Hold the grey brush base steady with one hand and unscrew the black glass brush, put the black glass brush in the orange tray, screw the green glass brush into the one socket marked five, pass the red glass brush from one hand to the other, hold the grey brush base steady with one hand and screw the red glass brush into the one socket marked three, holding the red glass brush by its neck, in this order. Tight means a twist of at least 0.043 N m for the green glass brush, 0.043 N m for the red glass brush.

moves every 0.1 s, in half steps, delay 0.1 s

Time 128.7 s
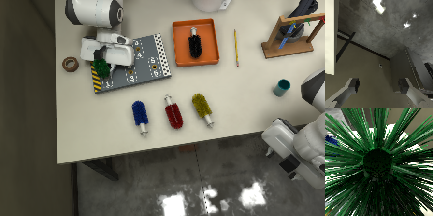C568 R435741380485554417402500518019e474620471 L576713288466591476567505426070e654590345

hold
R499498498500500500507
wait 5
R500498500498482501500
R500500500498464501500
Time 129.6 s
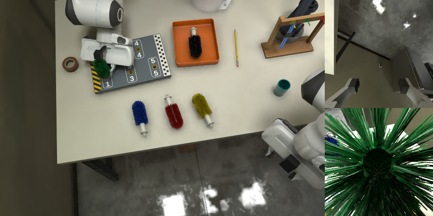C568 R435741380486554417401500516018e474620471 L576713288466591476567505426070e654590345

R498500501498452501500e501498492
R498500501500446503500e506496476
R498500501500442503506
R497500503500440503500
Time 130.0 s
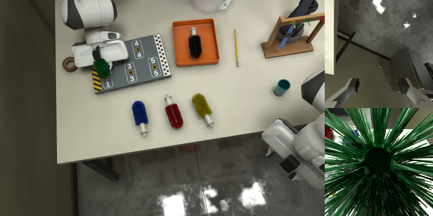C568 R435741380520553418403500477018e474620470 L576713288466591476567505426070e654590345

R496500501500438503500
R494500500500438503500
R496498498500438503500
R496498498500440503500
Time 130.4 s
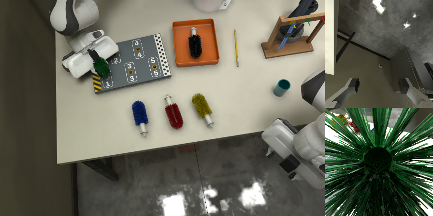C568 R435741381556553437425501434017e471626465 L576713288466591476567505426070e654590345

R497498497498440501500
R496498495498438501500
R498498494497436503500
R498498494497438503500
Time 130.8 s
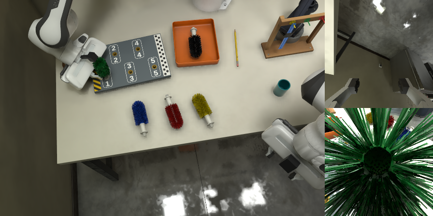C568 R434741381579553470464501407017e466637457 L576713288467591476567505426070e654590345

R498498494498438501500
R499498493498436501500
R501498492497436503500
R502498493497438503500
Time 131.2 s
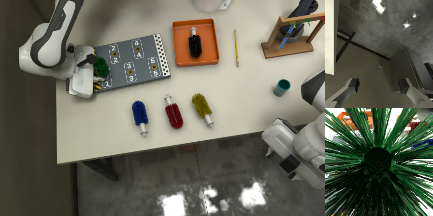C568 R434741380584553510512501401017e466652445 L576713288467591476567505426070e654590345

R502498493498448501500
R502500493498460501516
R500500494497478500500
R500500494497492500500
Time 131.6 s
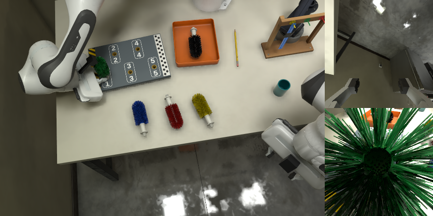C568 R434741380575554538545501411017e471665433 L576713288467591476567505426070e654590345

hold
R500500497
hold
hold
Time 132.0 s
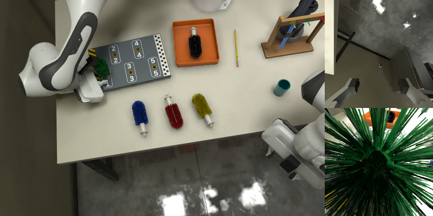C568 R434741379575554539546500411033e472667431 L576713288466591476567505426070e654590345

hold
R496500498500516500500
R492500496500534500500
R488500502500552500500
R493498501499566498500 L500500500
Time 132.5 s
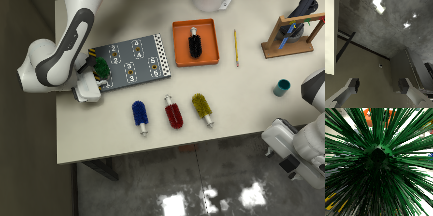C568 R433741379579554530535500406033e470665435 L576713288466591476567505426070e654590345

R492498506497574500500e474408590
R497498505498576501500
R500498506498578501500
R501498507498578501500
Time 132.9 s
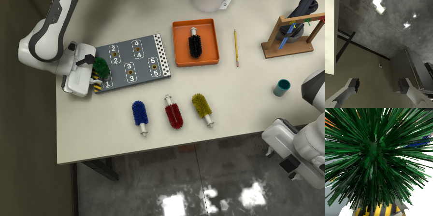C568 R433741380583554487485500401033e465647451 L576713288466591476567505426070e654590345

R501498510498578501500 L500500500
R502496506498576501500 L502500499
R505498506500576500500
R505500506500576500500
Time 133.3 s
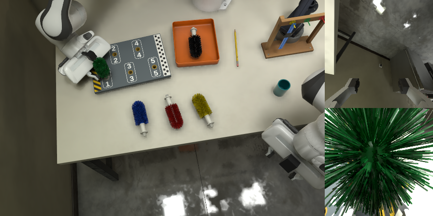C568 R433741381563553443433500426033e468630463 L576713288466591476567505426070e654590345

R505500506500576500500
R507500505500574500500
R507502502501564502500e504490533
R506502498502556499500e493506532
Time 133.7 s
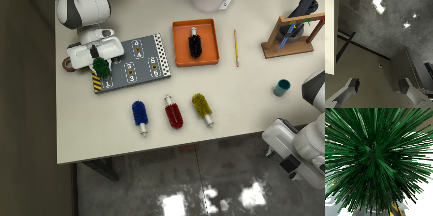C568 R434741382522553418403500474033e473621471 L576713288466591476567505426070e654590345

R505500493500548497500e493508516
R505500491500538500500e497504497
R501500492500528500482e501500489
R499500496500514497500e500500494
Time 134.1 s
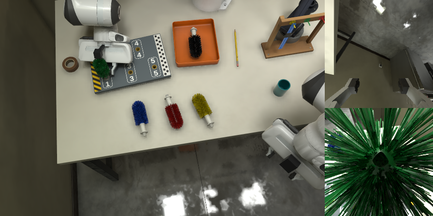C568 R435741381490554416401499512033e473621474 L576713288466591476567505426070e654590345

hold
hold
hold
hold
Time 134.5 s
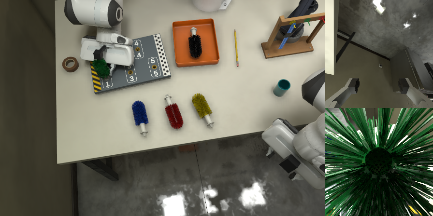C568 R435741380485554417402500518018e473621474 L576713288466591476567505426070e654590345

R500498497500500500497
hold
hold
hold
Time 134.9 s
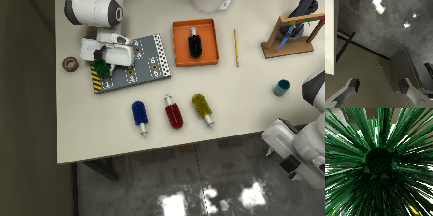C568 R435741380485554417402500518017e473621474 L576713288466591476567505426070e654590345

R500498500500482500500
R500498500500464500500
R498500501500456500500e503496495
R498500501498450501500e509490477 L500500500
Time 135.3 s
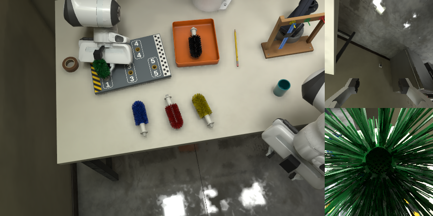C568 R435741380497554416400500504017e472623475 L576713288466591476567505426070e654590345

R500500500500444503500e504498476
R498500504501440502500e495510481
R497500503501438502500 L500500500
R496500501500438503500
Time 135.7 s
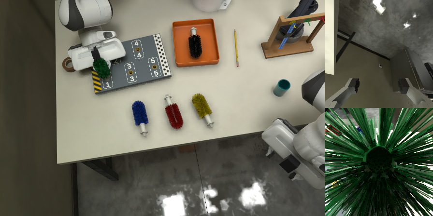C568 R435741380532553422407500462017e472623470 L576713288466591476567505426070e654590345

R497500500498438501500
R496500498498438501500
R497500497498438501500
R497498497498438501500
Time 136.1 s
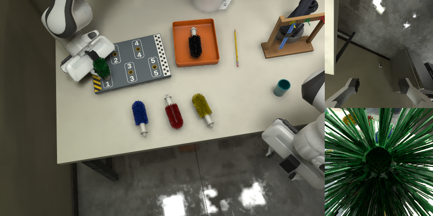C568 R435741380565553446436500423017e468631464 L576713288467591476567505426070e654590345

R499500496498438501500
R499498496498438501500
R499498493498438501500
R499498493498438501500
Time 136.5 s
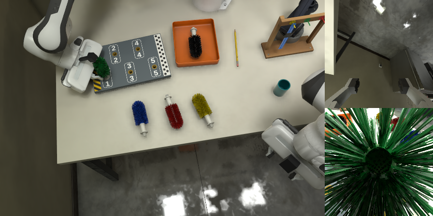C568 R434741381583554483480500402017e465644454 L576713288467591476567505426070e654590345

R502498493497438500500
R502498493499438498500
R502498493500446500500
R502498493500458500516
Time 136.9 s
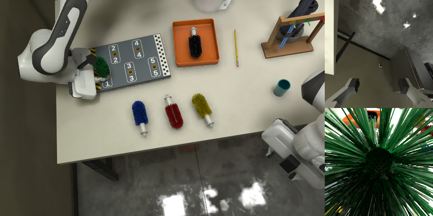C568 R434741380581554523527500404017e467659439 L576713288467591476567505426070e654590345

R502498496499474498500
L500500500
R500500497
hold
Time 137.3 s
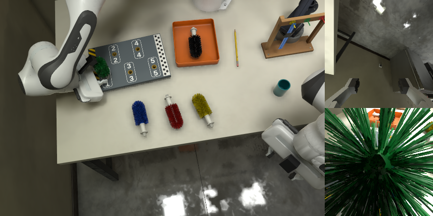C568 R434740380575554539546500411033e471667432 L576713288466591476567505426070e654590345

R503502497500498500500
hold
hold
hold
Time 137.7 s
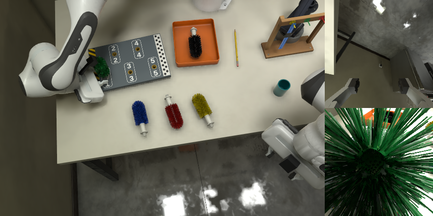C568 R435741379574554539547500412033e471667432 L576713288466591476567505426070e654590345

R493500498500516500500
R489500499500536500500
R487500503498554501500
R491498502497566500500 L500500500
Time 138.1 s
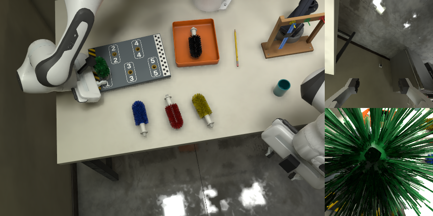C568 R433741379579554530535501406033e469666435 L576713288466591476567505426070e654590345

R492498506497574500500e472410594
R496500508498578501500
R499496508498578501500 L500500500
R501496507498578501500
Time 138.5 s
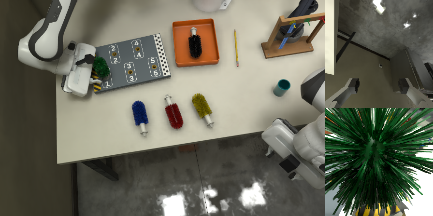C568 R432741380583554487484500401033e464648452 L576713288466591476567505426070e654590345

R501498507498578501500
R504498507498576501500
R504500507498576501500
R504500507500576500500
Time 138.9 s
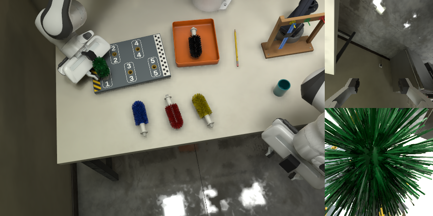C568 R433740381563553443433500426033e468630466 L576713288466591476567505426070e654590345

R507500505500576500500
R507500505500574500500e512476539
R507504502502562499500e499496540
R504502499502550499500e490512535
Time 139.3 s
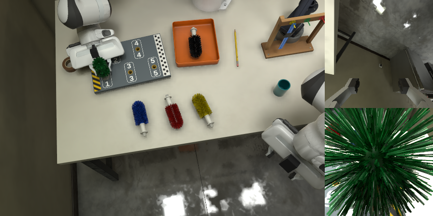C568 R434740382521553418403499475033e472622474 L576713288466591476567505426070e654590345

R506500495500544500500
R503500495500540500500
R502500490500532497482
R501500492500518497500e499500490
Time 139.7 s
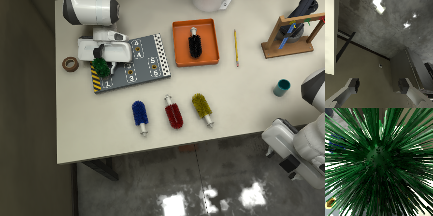C568 R435741381491554416401499510033e471624479 L576713288466591476567505426070e654590345

hold
hold
hold
hold
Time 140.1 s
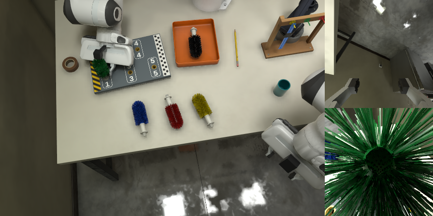C568 R435741381484554417402500519018e471624477 L576713288466591476567505426070e654590345

R502498499500482500497
R502498499498466501500
R498498501498458501500e502496499
R498500501500454500500e516476463
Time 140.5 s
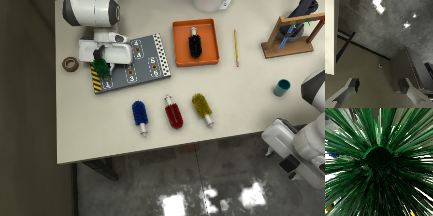C568 R435741380495554416400500505017e469626480 L576713288466591476567505426070e654590345

R500500500501448502500e516478453
R497498503501444502500e505496465 L500500500
R497498503501440502500e494512471
R496498501500438503500
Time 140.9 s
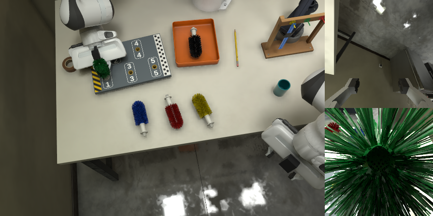C568 R435741380529553421406500466017e472623472 L576713288466591476567505426070e654590345

R496498498498438501500
R496498498498438501500
R496498498498438501500
R497498497498438501500
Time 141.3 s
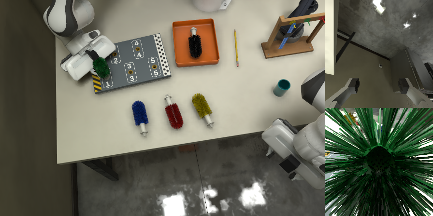C568 R435741380563553443433500426017e468630466 L576713288466591476567505426070e654590345

R497498497500438500500
R499498496500438500500
R499498496498438501500
R500498494498438501500
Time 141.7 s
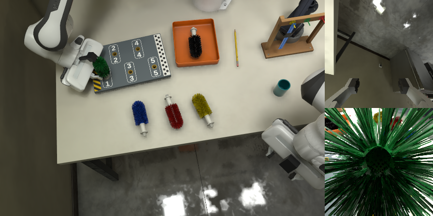C568 R434741381582554480475500403017e465643456 L576713288467591476567505426070e654590345

R500498494500438500500
R501498492499436498500
R502498493499442498500
R502498493500454500500
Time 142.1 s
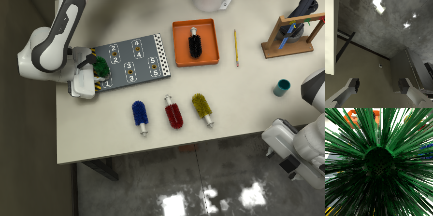C568 R434741380582554519523500403017e467658441 L576713288467591476567505426070e654590345

R502498496500468500516
hold
hold
hold
